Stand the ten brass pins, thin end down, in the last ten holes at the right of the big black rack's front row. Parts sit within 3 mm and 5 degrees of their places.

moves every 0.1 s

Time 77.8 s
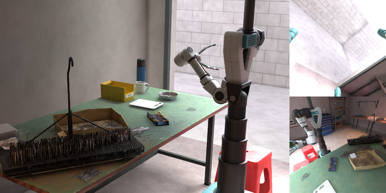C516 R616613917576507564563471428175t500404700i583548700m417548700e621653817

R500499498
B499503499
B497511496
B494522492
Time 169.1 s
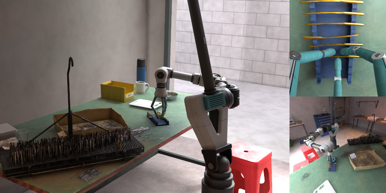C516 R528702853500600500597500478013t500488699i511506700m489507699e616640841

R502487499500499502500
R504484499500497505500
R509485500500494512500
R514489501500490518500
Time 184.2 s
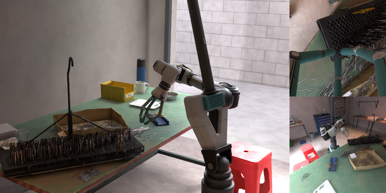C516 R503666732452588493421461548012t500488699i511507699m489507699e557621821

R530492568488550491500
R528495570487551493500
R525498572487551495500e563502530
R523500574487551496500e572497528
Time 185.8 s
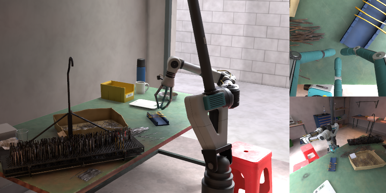C516 R528679833475597498593525526012t500488699i511507699m489507699e631636840

R507533558485535498500
R506530548488528498500
R504523534492519499500
R503516522495512499500
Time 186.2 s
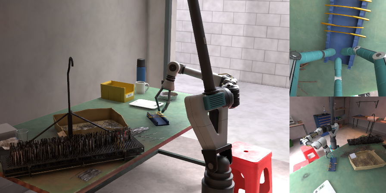C516 R530690851475597491596523488012t500488699i511507699m489507699e633641840

R501509511
hold
hold
R500499499
hold
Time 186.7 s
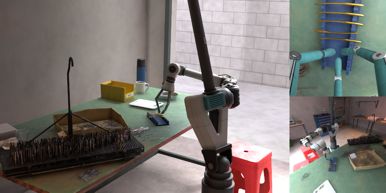C516 R530693854475596490596523483012t500488699i511507699m489507699e632642839

hold
R497501500502501497500
R493503502503501493500
R485507505505501487500
R481510508506502482500
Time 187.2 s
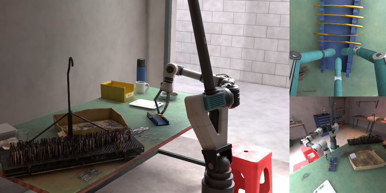C516 R529694855482598493597517482012t500488699i511507699m489507699e627641840

R481513508507502482500
R485515506506501485500
R491515503
R496513501502500496500
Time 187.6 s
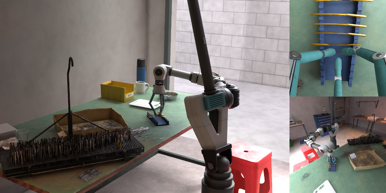C516 R524699858499600499598501482012t500488699i511507699m489507699e612639841

R499510500
hold
R500502499
hold
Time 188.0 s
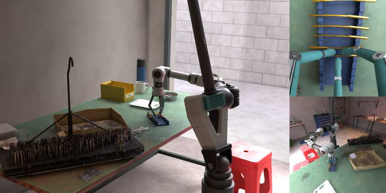C516 R524702858500600500598500482012t500488699i511507699m489507699e611640841

hold
hold
Rt500503500i499499500m502498500
Rt500505500i497498500m504497500
Rt500505500
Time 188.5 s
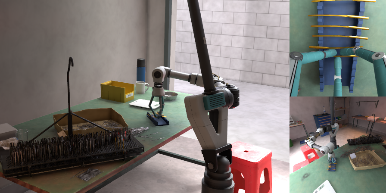C516 R524702858500600500598500482007t500491700i510506699m492505700e611640841

Rt500505500i497498501m504497500
Rt500499500i497498501m500500499
Rt500499500i496498500
Ri494497499m500500499
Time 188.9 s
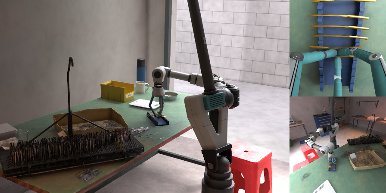C516 R524702858500600500598500482005t500491700i507504700m491505699e611640841

Rt500503499i497499498m502499499
Ri498499499
R501498498500501500500
R502498498500502500500
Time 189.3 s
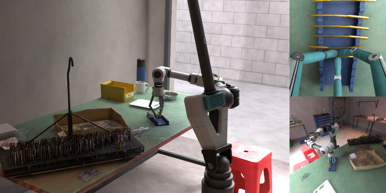C516 R524702858500600500598500481003t500493699i506503699m491505699e611640841

R505498499500504500500
R507498499500504500500
R507498499
R505499499500502500500t500501500m502499500
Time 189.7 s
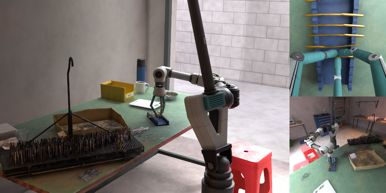C516 R526702858500600500597500478003t500493699i506503699m491505699e613641841

R503499499i499500500m501500500
Rt500499500i501500500m499500500
Rt500498500i501501500m499501500
Rt500497500i502501500m498501500
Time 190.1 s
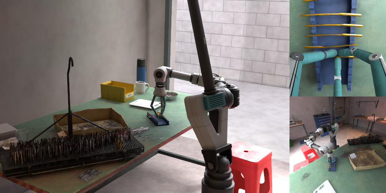C516 R527702858500600500597500477006t500491699i507504700m490506700e614641841

Rt500497500i503502500m498502500
Rt500497500i504502500m498501500
Rm501500500
Rm501499500
Rt500499500
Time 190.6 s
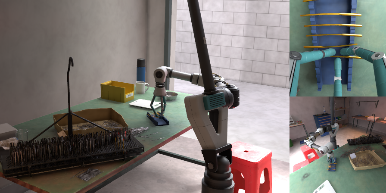C516 R527702858500600500597500477012t500488700i511506700m489506700e614641841

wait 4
R500498498
hold
hold
R500495499
R500491499
R502486499500498503500
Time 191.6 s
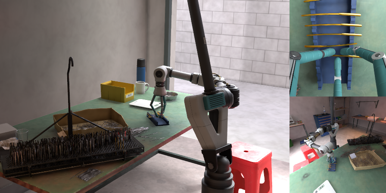C516 R527701858500600500597500477012t500487700i511506700m489506700e614640841

R505484499500496506500
R510486500500493512500
R514490501500490518500
R517495502500487523500
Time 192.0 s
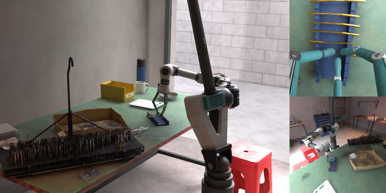C516 R529697859486599499598514485012t500487700i511506700m489506700e623641841

R519497503499485526500
R520499503499484527500
R520500503499484528500
R520500504500484528500
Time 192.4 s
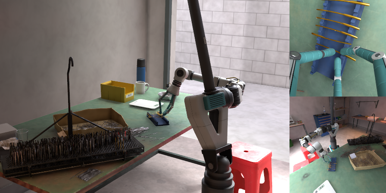C516 R533697859457590492590543502013t500487700i511506700m489506700e645645836

R519500504500484528500
R518501504500485527500
R516504504500486525500
R513507504500489520500
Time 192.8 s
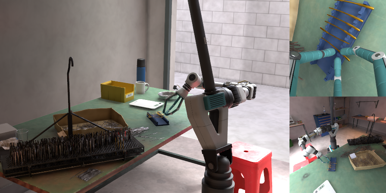C516 R538697860435574482572567516013t500487700i511506700m489506700e661648828

R509510503500493515500
R505512502500496508500e507503495
R502512500500498504500
R500508499
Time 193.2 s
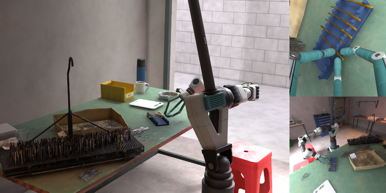C516 R539700861429567479564574519012t500487700i511506700m489506700e665649826

R499505498
hold
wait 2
R500499498
R500499498501499500500t500503500i497499500m503499500
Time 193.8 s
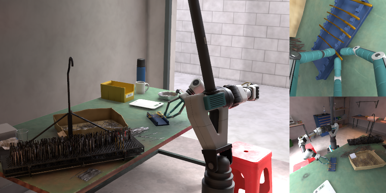C516 R539702861429567479564574519013t500487700i511506700m489506700e665650826

Rt500505500i495498500m505498500
Rt500505500i495498500m505498500
Rt500505500i495497500m504497500
Rt500505500i500500499m500500499
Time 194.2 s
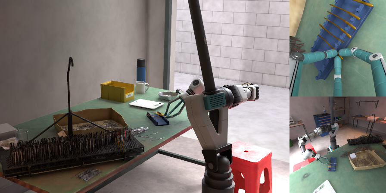C516 R539702861429567478564574520003t500493700i507504700m493504700e665650826

Rt500501499i497498498m503498498
Rt500500499i496498498m504498498
R500498498
hold
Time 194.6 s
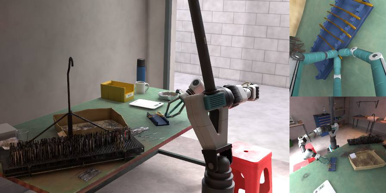C516 R539702861429567478564574520002t500494699i507503699m493503699e665650826

R500495498
R500492499
R499485499
R499480498
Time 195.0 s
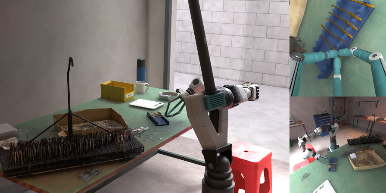C516 R539700861429567478564574520002t500494699i507503699m493503699e665649826

R499476498
R499475498
R499479498
R499484498
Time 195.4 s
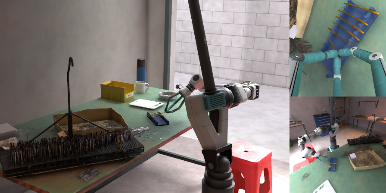C516 R539693860429567478564574520002t500494699i507503699m493503699e665648826

hold
R499494499
hold
hold
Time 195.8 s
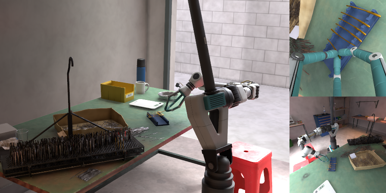C516 R539690860429567478564574520002t500494699i507503699m493503699e665647826

hold
hold
R499494494502499500500
R498488489504498499500
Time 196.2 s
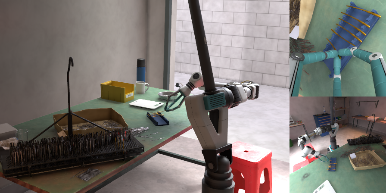C516 R538690860429567478564574520002t500494699i507503699m493503699e665647826

R496478479510494498500
R494470469516490496500
R491462456524485493500
R489456444530480491500
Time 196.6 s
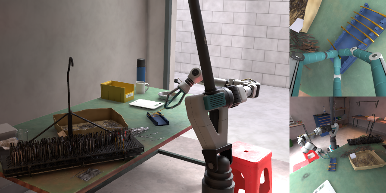C516 R537683852433573483564567538002t500494699i507503699m493503699e665644826

R486455434534475489500
R484458429537471487500
R483462426537468486500
R482466423536465485500e435481529
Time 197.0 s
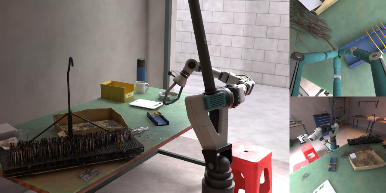C516 R533670830447585497552536578002t500494699i507503699m493503699e654640833

R482470420533462485500e424474527
R481474419530460485500e414468522
R480478417527458486500
R478481416525456486500
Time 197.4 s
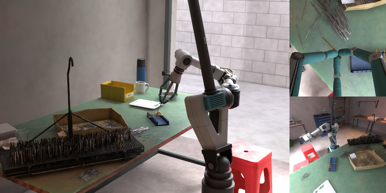C516 R528661805460591508514497599002t500494699i507503699m493503699e626630841

R478484415522454488500e409456496
R476486415520453489500e415453488
R476489416517451491500e420459480
R475492416514450493500
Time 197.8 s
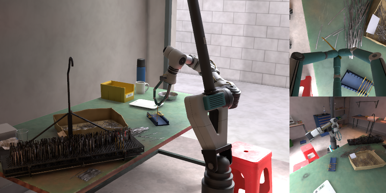C516 R521657778466593512461474588001t500494699i507503699m493503699e595615837

R473495417512449496500
R472498418510449499500
R470500420509448502500
R468503422508448505500
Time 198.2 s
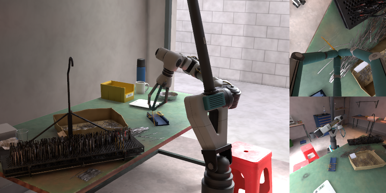C516 R512656750464593504419467548001t500494699i507503699m493503699e569610826

R464507425507449508500
R461510428507451510500e455517473
R457514433506456511500e460520474
R455517439505462511500
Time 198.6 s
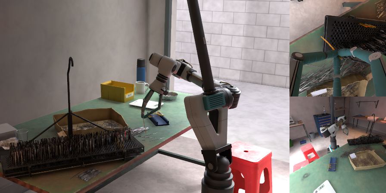C516 R499659725458590490410457495001t500494699i507503699m493503699e552613815

R457518448503471510500
R461518458502479508500
R470514470501487505500
R478510480501493503500
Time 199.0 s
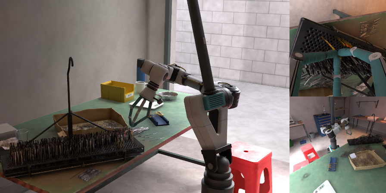C516 R486665709454586480419450469001t500494699i507503699m493503699e543619807

R487506489
hold
hold
hold
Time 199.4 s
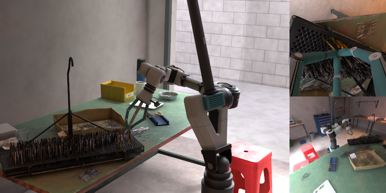C516 R483666707453586479421449466001t500494699i507503699m493503699e541620805

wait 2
R499500498
R497500497
R493501494
R491502493
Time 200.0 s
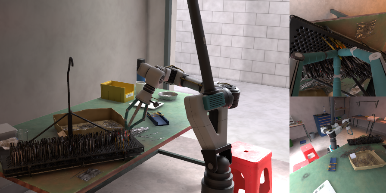C516 R481667706453586479421449467001t500494699i507503699m493503699e540620805

R491504493
R492505494
R495506496
R498506497
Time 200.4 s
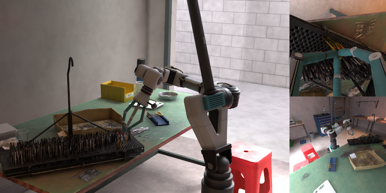C516 R479668705453586479421449467001t500494699i507503699m493503699e539621803

R500505498
R500503499
R500502499
hold
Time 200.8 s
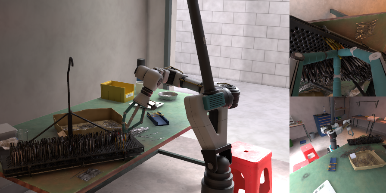C516 R479670705453586479421449467001t500494699i507503699m493503699e539622803

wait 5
R500500498
hold
hold
R500502499
R501504499499500501500
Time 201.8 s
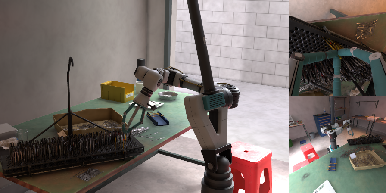C516 R479670704453586479421449467001t500494699i507503699m493503699e539622803

R502508500499500502500
R503512501498500503500
R503515501498500504500
R503517501498500504500
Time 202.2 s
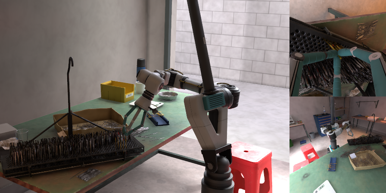C516 R480674705450584477423445468001t500494699i507503699m493503699e540625805

R503515500498500504500
R503514500498499503500
R502511499
R501508499
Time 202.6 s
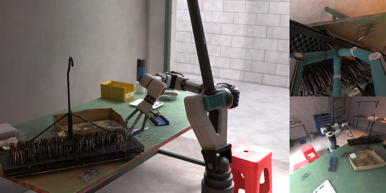C516 R480679705448581475425442469001t500494699i507503699m493503699e542629808

R500505499
R500504499
R500502499
hold
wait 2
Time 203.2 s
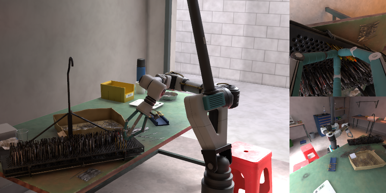C516 R480680705448581475425442469001t500494699i507503699m493503699e542630808

Rt500498500i499501499m501501499
Rt500494501i503503500m497503500
Rt500491501i506504500m495504500
Ri506504501m495504501
Ri503502500
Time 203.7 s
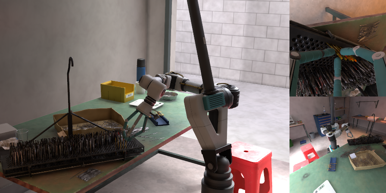C516 R480680705448581475425442468015t500486700i512507699m488507699e542630808

hold
hold
R502497499t500502499i498499499m502498499
R504494501i498499500
R509489504501502500500i499500500m502499499
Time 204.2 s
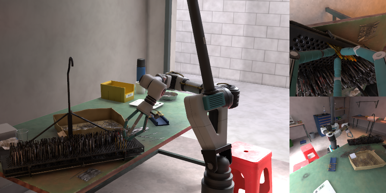C516 R481679706448581475425442469013t500487699i511507699m489506699e542630808

R515484509501504499500
R524479516501507497500m501500500
R531475525501511495500
R538475537501515493500
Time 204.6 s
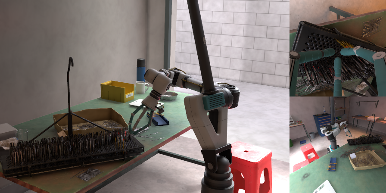C516 R489673712448583480420445475013t500487699i511507699m490506699e545625811

R541476546501519492500
R541479555502523491500
R539483562502525491500
R535486568502526491500
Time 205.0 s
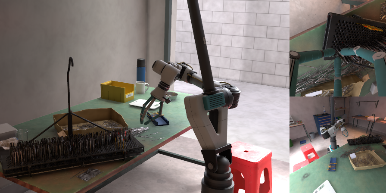C516 R502666732453588494412453496013t500487699i511507699m490506699e556617819

R531490572501526492500
R527493574500525493500
R524495575500525493500
R521498577499524494500
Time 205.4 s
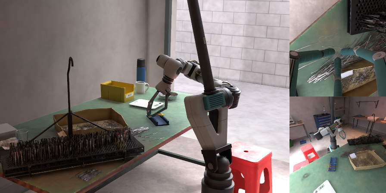C516 R511665758460592506411460522013t500487699i511507699m490506699e574617830

R519500577498524495500
R517503579496524496500
R516504579495523497500
R514506580494522498500
